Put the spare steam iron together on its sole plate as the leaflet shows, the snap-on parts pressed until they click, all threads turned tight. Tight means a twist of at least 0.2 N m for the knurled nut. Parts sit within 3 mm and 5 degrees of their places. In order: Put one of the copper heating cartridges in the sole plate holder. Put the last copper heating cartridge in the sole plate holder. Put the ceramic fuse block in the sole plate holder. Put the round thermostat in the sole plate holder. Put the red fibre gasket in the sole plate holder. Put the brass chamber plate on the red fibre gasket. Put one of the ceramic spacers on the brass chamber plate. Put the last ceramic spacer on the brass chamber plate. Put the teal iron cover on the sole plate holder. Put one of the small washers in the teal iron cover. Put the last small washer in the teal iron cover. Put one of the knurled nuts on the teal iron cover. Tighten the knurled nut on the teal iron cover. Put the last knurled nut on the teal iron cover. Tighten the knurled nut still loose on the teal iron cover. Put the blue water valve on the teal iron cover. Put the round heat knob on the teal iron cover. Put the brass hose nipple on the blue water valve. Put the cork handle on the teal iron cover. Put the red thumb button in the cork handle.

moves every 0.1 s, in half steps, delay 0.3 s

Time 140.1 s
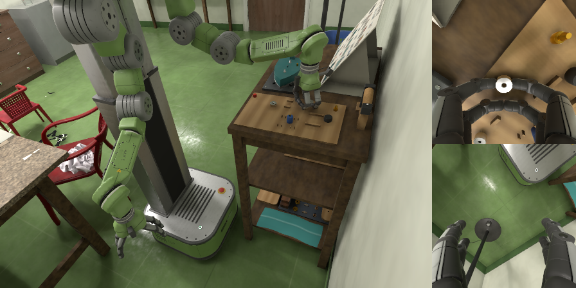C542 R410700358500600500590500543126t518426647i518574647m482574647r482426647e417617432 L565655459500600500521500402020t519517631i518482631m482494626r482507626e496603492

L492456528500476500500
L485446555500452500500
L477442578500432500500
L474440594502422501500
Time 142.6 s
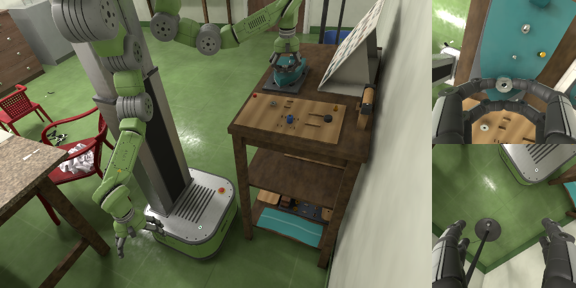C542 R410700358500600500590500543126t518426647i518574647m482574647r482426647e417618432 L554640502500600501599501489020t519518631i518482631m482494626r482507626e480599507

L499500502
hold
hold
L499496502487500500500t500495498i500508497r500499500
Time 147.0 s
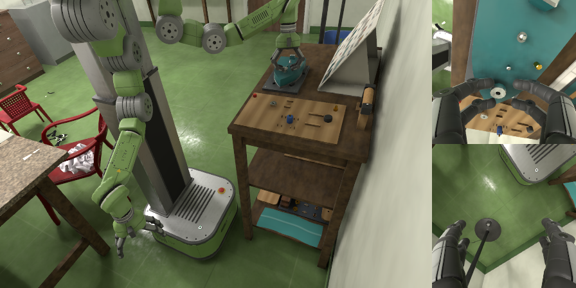C542 R410699358500600500590500544126t518426647i518574647m482574647r482426647e417618432 L556641506498597478599500489026t518521630i518478631m482480631r482520631e483600511

L482500452t500496499i500499500
L509500466
L541498485t500494498
L534496513t500498500
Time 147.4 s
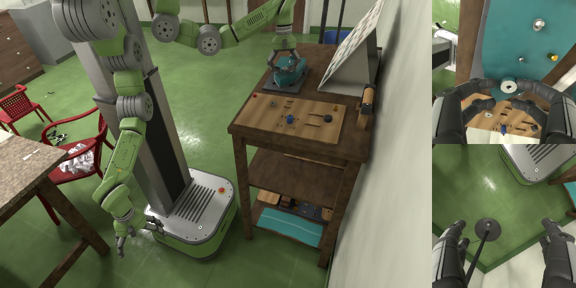C542 R411699358500600500590500544126t518426647i518574647m482574647r482426647e417618432 L552641501498598478599500489029t518526632i518480630m482480631r482520631e479601510

L506500537t500500501
L504500549
L517500549t500501500
L517500532i500508498
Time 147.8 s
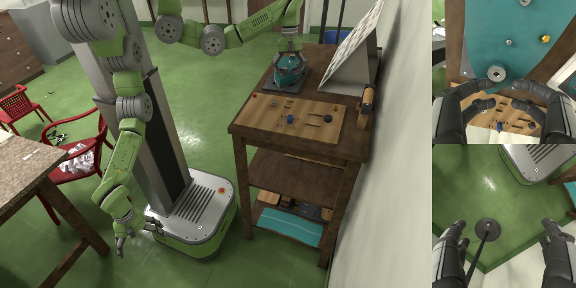C542 R410700358500600500590500543126t518426647i518574647m482574647r482426647e417618432 L556641497497597478599500489024t518519630i518479631m482480631r482520631e484600509

Li500508497
L502500501i500503499
hold
L497500501m500502500
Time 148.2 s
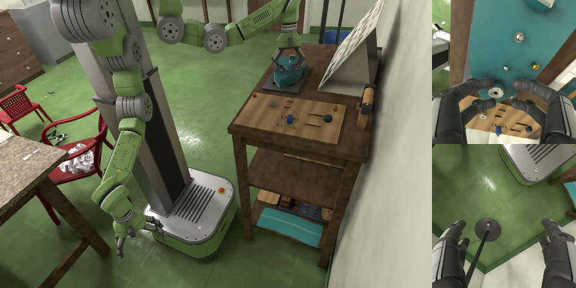C542 R410699358500600500590500544126t518426647i518574647m482574647r482426647e417618432 L558641506497597478599500489026t518520631i518478631m482479631r482520631e486599511

L482500500
L470500498m500502500
L474500498
Li500499500
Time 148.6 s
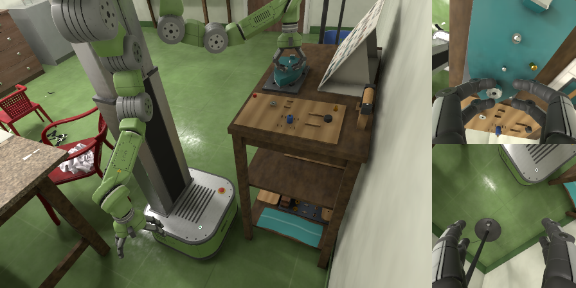C542 R410700358500600500590500543126t518426647i518574647m482574647r482426647e417618432 L558641506498597478599500489024t518520631i518481630m482478631r482520631e486599511

Lm500499500
hold
L497500501
L483500507
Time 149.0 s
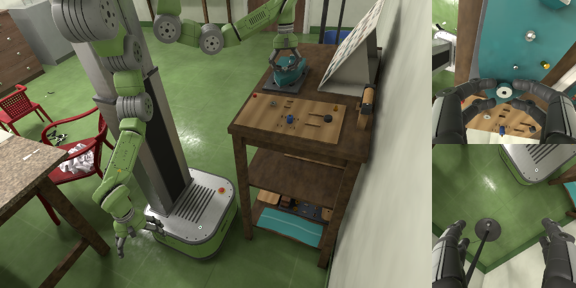C542 R410700358500600500590500543126t518426647i518574647m482574647r482426647e417618432 L554641505498598478599500489024t518520631i518481630m482480631r482520631e482600511

L471498508
L483498489
L502498465
L495498453
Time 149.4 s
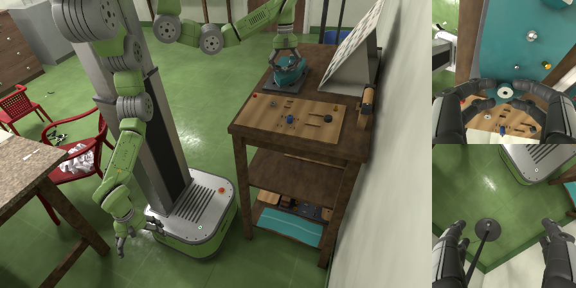C542 R411700358500600500590500543126t518426647i518574647m482574647r482426647e417618432 L553641506498598478599500489024t518520631i518480630m482479631r482520631e481600511

L484500449
L508500463t500494498
L541498483t500493498
L533496515t500498500
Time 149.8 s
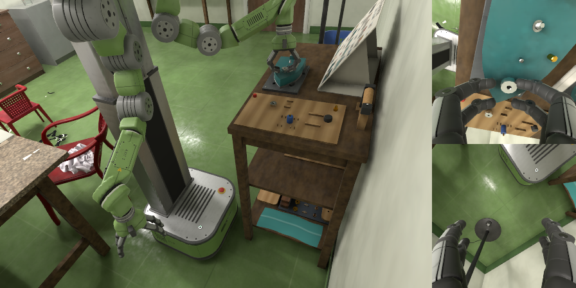C542 R411699359500600500590500544126t518426647i518574647m482574647r482426647e417618432 L552641502498598478599500489030t518525632i518480630m482479631r482520631e479601510

L506500537t500501500
L504500549
L513500549
L487500534i500507498
